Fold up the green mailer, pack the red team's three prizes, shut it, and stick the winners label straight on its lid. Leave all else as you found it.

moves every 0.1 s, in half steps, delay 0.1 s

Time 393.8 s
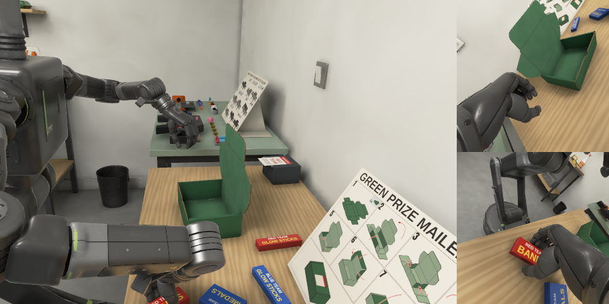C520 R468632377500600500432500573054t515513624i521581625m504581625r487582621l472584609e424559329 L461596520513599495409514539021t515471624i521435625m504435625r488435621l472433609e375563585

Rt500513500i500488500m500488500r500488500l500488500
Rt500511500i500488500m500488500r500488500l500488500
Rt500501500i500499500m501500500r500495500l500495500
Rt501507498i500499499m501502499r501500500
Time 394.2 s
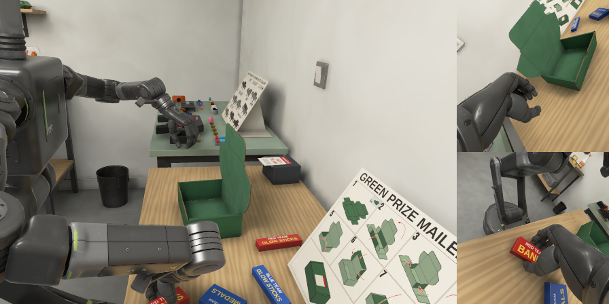C520 R468632377500600500432500573037t515520625i521572626m504571626r487571622l472571609e424559329 L461596520513599495409514539021t515471624i521435625m504435625r488435621l472433609e375563585

Rt501515496i500496498m500501499r500499500
Rt501517496i500493498m500497499
R499492501t500516496i500490498m500495499
R499466501t500515497i500489498l500498500
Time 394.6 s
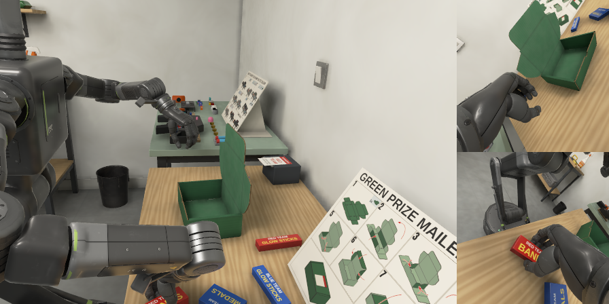C520 R468632377500600500432500573035t516523624i521573625m504573625r487572622l472572609e424559329 L461596520513599495409514539021t515471624i521435625m504435625r488435621l472433609e375563585

R500434500m500495499r501497499
R501402504
R502388514500502500500m500496499
R510398544500508500500
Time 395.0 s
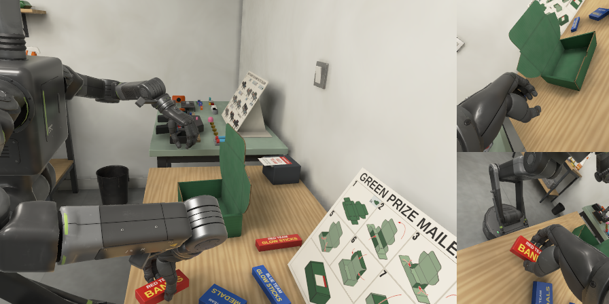C520 R468614378500600500432500574035t516523624i521572625m504572625r488572622l473570609e422554327 L461596520513599495409514539021t515471624i521435625m504435625r488435621l472433609e375563585

R520424579500514500500
R527458608500520503500
R531484621500522500500e559518544
R532498625500522500500e561520550
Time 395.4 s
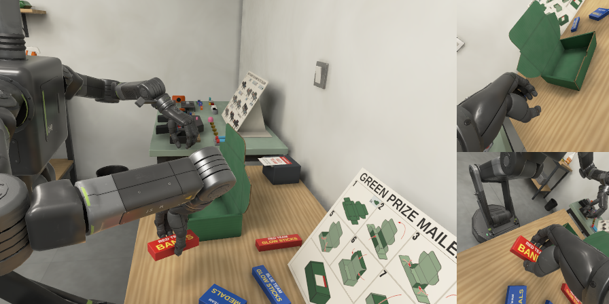C520 R473604398499600500442500582035t516523624i521572625m504572625r488572622l473570609e431556333 L461596520513599495409514539021t515471624i521435625m504435625r488435621l472433609e375563585

R531498623500522500500e562520557
R532500625500522500500e560522564
R532498625501522499500e559518568
R531500623501522499500e554516572 L499500501
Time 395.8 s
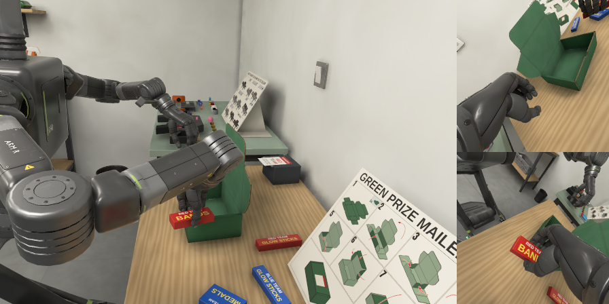C520 R480604424499600499455500590035t516523624i521572625m504572625r488572622l473570609e444560347 L461596520513599495409514539021t515471624i521435625m504435625r488435621l472433609e375563585

R531500621501522499500e553514576
R531500623501524499500t499516496i499491498e550510582
R529508616501522499500
R522524590501516499500
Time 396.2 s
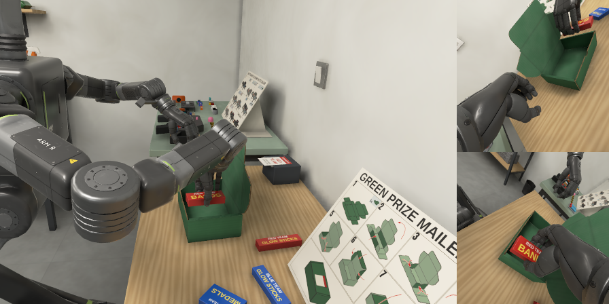C520 R486605449499600500470500595035t515523624i521572625m504572625r488572622l473570609e454562363 L461596520513599495409514539021t515471624i521435625m504435625r488435621l472433609e375563585

R514544555501510499500
R504536523
R500514503500502497500
hold
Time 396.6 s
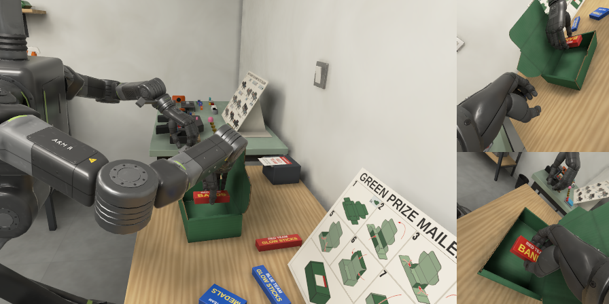C520 R488611457499600500475500597035t515523624i521572625m504572625r488572622l473570609e456566369 L461596520513599495409514539021t515471624i521435625m504435625r488435621l472433609e375563585

hold
hold
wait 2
R497498497
hold
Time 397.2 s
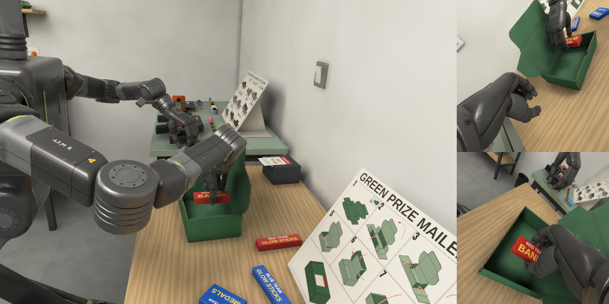C520 R488611456500600500475500597035t515523624i521572625m504572625r488572622l473570609e456566369 L461596520513599495409514539021t515471624i521435625m504435625r488435621l472433609e375563585

hold
hold
R500530497
R500562497
R497580497
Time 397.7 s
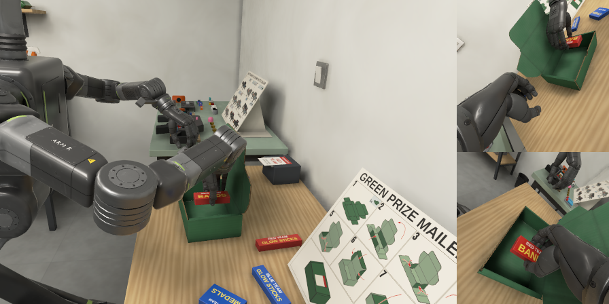C520 R488615456500600500475500597035t515523624i521572625m504572625r488572622l473570609e455569370 L461596520513599495409514539021t515471624i521435625m504435625r488435621l472433609e375563585

R499572499
R499558499e494520508
R499540499
R499520499
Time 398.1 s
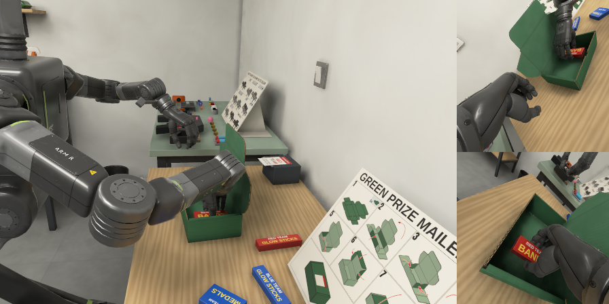C520 R489629456500600500475500597035t515523624i521572625m504572625r488572622l473570609e453573371 L461596520513599495409514539021t515471624i521435625m504435625r488435621l472433609e375563585

hold
hold
hold
hold
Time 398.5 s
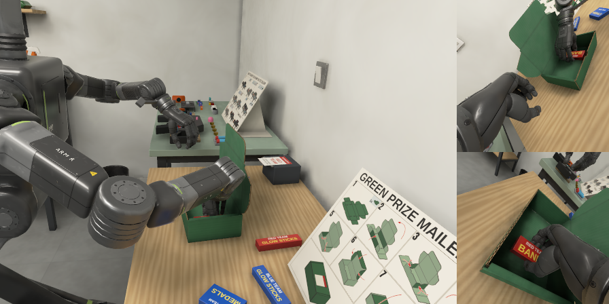C520 R488631456500600500475500597035t515523624i521572625m504572625r488572622l473570609e453574371 L461596520513599495409514539021t515471624i521435625m504435625r488435621l472433609e375563585

Rt499512497i500494499m500497499r500498499
Rt500504500i500498500m500499500r500499500
Rt500499500i500501500m500501500r500501500l500501500
Rt500499500i500501500l500502500
Rt500499500i500502500m500502500r500502500l500503500
